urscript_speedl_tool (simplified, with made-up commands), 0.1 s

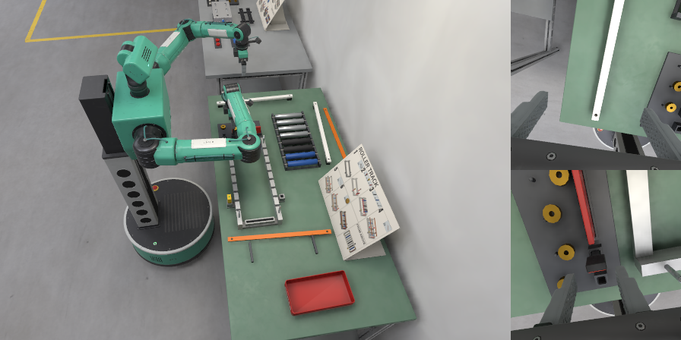R -80 1237 1253, 0 100 0, 13 0 -99, 46. L -39 1105 1549, 0 100 0, 18 0 -98, 110. Base. Camera 1350, 2 80 61, 100 -3 0

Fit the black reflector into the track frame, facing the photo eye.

right: speedl(in_tool([0.005, 0.005, 0.104, -0.01, 0.01, -0.05]), a=5)
right: rq_move(148)
left: speedl(in_tool([0.000, 0.000, 0.000, 0.00, 0.00, 0.00]), a=5)
left: rq_move(0)
set_base([0.000, 0.000, 0.00])
